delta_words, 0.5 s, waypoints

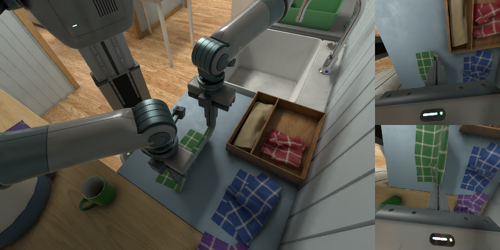R -90 523 203, 0 100 1, 83 1 -55, 2. L 26 520 382, 0 100 0, 83 0 -55, 2. Base. Camera 669, -9 81 59, 99 11 0

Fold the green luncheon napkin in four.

R right 12 down 49 near 10 tipaway 0 open 1 L right 6 down 46 near 4 tipaway 0 close 2
